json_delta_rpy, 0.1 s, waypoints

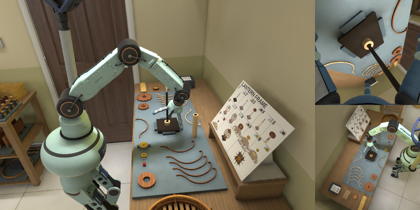R 486 168 121, -23 40 -89, -45 76 47, 142, tips 0 -109 128, 96 55 128, -95 55 129. Base. Camera 377 -892 851, 2 86 -52, 100 -6 -5

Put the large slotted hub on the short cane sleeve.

{"arm": {"position": {"x": 0.0, "y": 0.0, "z": 2.0}, "rotation": {"roll": -0.1, "pitch": -0.2, "yaw": 0.4}, "thumb": {"thumb_x": 0.0, "thumb_y": 6.0, "thumb_z": 4.0}, "index": {"index_x": -6.1, "index_y": -3.3, "index_z": 4.1}, "middle": {"middle_x": 5.8, "middle_y": -2.9, "middle_z": 3.8}}, "base": {"forward": 0.4, "left": 0.0, "turn_left": 0.0}}
